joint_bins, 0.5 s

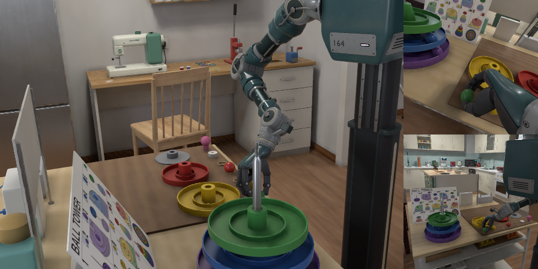R joints -8 52 -53 122 -22 -56 112, 327 -127 37, 16 36 -92, 91 -41 0, 30, tips 15 22 124, 24 67 125, 6 68 125, -10 42 57, -22 42 51. Torso joints 792. Base. Camera 1191 636 616, -62 -71 -33, -74 67 -5

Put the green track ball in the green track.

167 117 128 155 170 86 94 40 128 128 128 128 128 128 128 128 128 128 129 127 128 128 128 128 128 128 128
